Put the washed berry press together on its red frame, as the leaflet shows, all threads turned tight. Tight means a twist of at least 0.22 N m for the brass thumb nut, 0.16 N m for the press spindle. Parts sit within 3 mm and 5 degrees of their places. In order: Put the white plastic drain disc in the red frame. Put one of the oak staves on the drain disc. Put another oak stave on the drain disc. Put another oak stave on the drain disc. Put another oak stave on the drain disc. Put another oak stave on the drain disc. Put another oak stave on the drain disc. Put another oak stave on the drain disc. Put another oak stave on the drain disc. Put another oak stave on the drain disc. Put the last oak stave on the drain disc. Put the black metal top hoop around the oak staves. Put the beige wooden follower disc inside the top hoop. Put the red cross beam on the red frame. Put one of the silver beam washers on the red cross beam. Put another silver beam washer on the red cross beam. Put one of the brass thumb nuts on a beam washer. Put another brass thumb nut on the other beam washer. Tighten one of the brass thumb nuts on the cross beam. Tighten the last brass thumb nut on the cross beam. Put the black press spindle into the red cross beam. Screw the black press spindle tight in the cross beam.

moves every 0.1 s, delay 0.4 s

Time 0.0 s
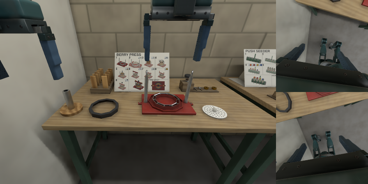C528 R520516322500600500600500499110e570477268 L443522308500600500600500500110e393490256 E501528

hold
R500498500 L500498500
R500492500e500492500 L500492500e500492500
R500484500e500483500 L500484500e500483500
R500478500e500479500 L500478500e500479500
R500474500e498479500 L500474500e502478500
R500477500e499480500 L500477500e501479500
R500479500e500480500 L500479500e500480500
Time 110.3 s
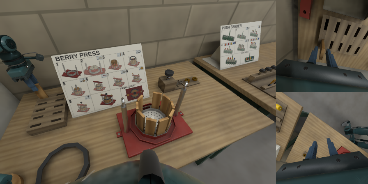C543 R631554326499600500462500408033e629520254 L372596359499600500535500406027e382529285 E505543

hold
L500496500
L500484500
L501469499e500487496
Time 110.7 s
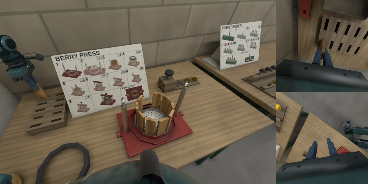C543 R631554326499600500462500408033e629520254 L372596359500600500535500406009e382529285 E505543

L505454497e500481495
L513447494e499480491
L526449487499500500500e496482486
L536453481e495483485
L540454479499500500500e497483487
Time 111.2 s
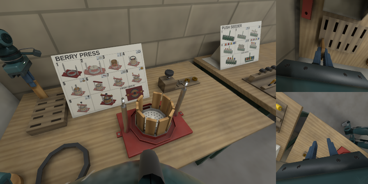C543 R631554326500600500462500408033e629520254 L372589359499600500535500406009e382526284 E505543

L541455479498500500500
L541456479
L543459480
L549469481499500500500e508483501
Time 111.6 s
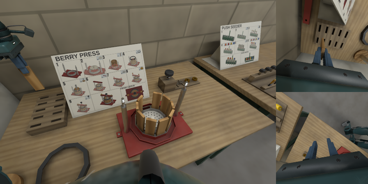C543 R631554326500600500462500408033e629520254 L382566354499600500535500406009e380518279 E505543

L555483482498500501500e511483505
L560496484e512487508
L562504486e515488512
L563507488498500500500e519487516
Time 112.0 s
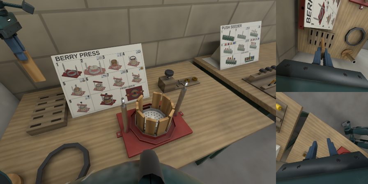C543 R631554326500600500462500408033e629520254 L401547345499600499535500406009e381512276 E505543

L564508490e524486520
L565508495e530486523
L565508500499500499500e537487526
L565508502e542489527
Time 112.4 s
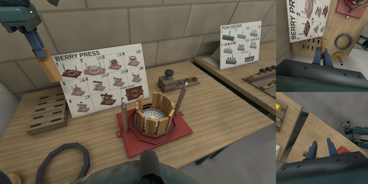C543 R631554326500600500462500408033e629520254 L426543338497600498535499406009e386505279 E505543

L565508504499500500500e547491526
L565508507e552494525
L564507511499500499500e555497523
L563507514499500499500e558502521
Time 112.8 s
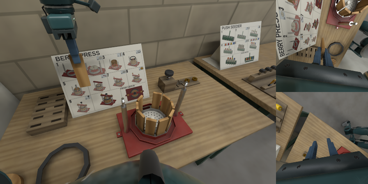C543 R631554326500600500462500408033e629520254 L454546335497600496535497406009e399499289 E505543

L563509516e561508519
L561513517499500500500e562514515
L552522515e554519512
L531542509e528522511
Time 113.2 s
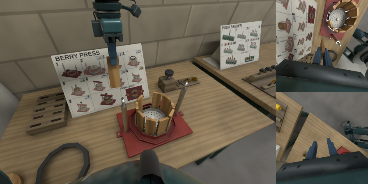C543 R631554326500600500462500408033e629520254 L482549338496600494535496406009e422495300 E505543

L511558504e505525512
L502561502e497525511
L500553501e498522509
L500538500e499516506
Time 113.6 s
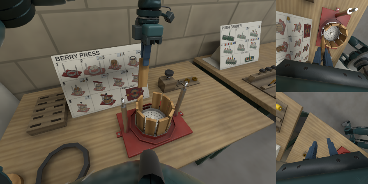C543 R631554326500600500462500408033e629520254 L507555345495600492535495407009e448501307 E505543

L500523500e500509503
L500510500
hold
hold
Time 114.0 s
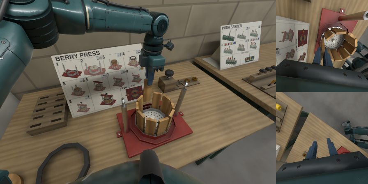C543 R631554326500600500462500407033e629520254 L510580346496600493535495406009e450511311 E505543

hold
L500501499
L501503498
L501503497501499500500
L501503496501499501500
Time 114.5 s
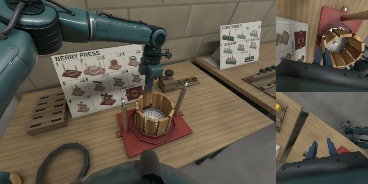C543 R631554326499600500462500408033e629520254 L510586346496600493535495406009e450514312 E505543

L501503496
L501505497
L501505500
L501503501
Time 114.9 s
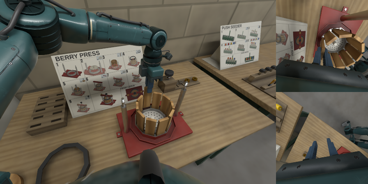C543 R631554326499600500462500408033e629520254 L511587345496600494536496407009e450514312 E505543

L502501501
L501502499502500499500
L499503498503500498500
L498503498503500497500
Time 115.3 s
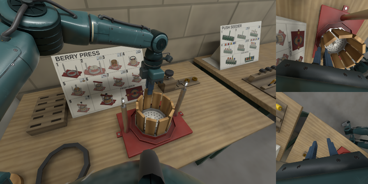C543 R631554326500600500462500408033e629520254 L511589344495600494536496407009e450515312 E505543

L498503498503500497500
L498504498503500498500
L498504499502500498500
L499505499
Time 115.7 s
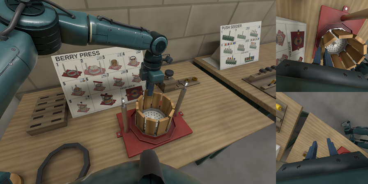C543 R631554326500600500462500408033e629520254 L511590344497600496536498407009e449514312 E505543

L499506500
L500506500
L500504500501500500500
L500502500
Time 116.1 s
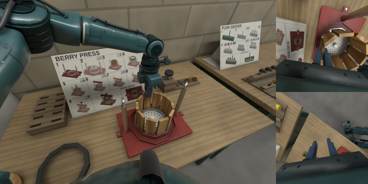C543 R631554326499600500462500408033e629520254 L510592343500600500535500406009e446513312 E505543

hold
hold
L500500500500500500513
hold
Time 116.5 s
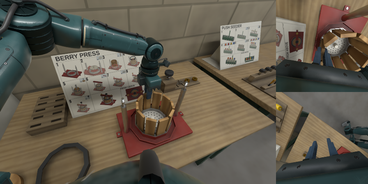C543 R631554326499600500462500408033e629520254 L510594342500600501535500406009e445514313 E505543

hold
hold
L500495500
L500486500
L500476500e499486495
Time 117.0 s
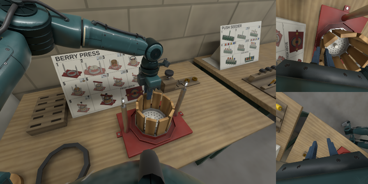C543 R631554326499600500462500408033e629520254 L510594342500600500535500406019e445515313 E505543

L500468500
L500468499
L500476500
L500485500
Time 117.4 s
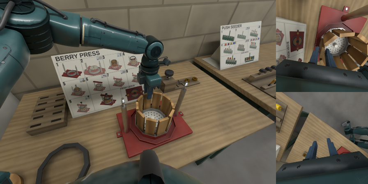C543 R631554326499600500462500408033e629520254 L510591342500600501535500406022e445513312 E505543

hold
L500499500
hold
hold
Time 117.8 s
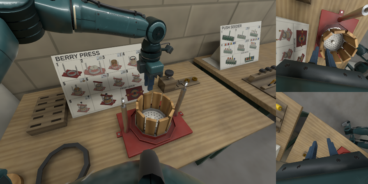C543 R631554326499600500462500408033e629520254 L510578343500600501535501406022e444507310 E505543

B499499501
B497496506
B494490512
B490484519
B486480525
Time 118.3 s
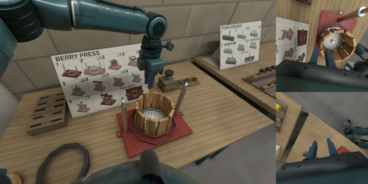C543 R631554326499600500462500408033e629520254 L510577342500600501535500406022e444507310 E505543

B484476530
B482471535
B480468539
B478466542
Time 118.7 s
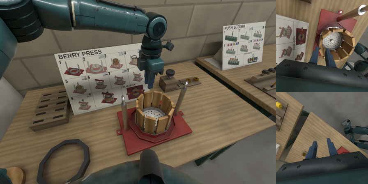C543 R631554326500600500462500408033e629520254 L510577342500600501535500406022e444507310 E505543

B477465543
B477464544
B477463544
B478464543
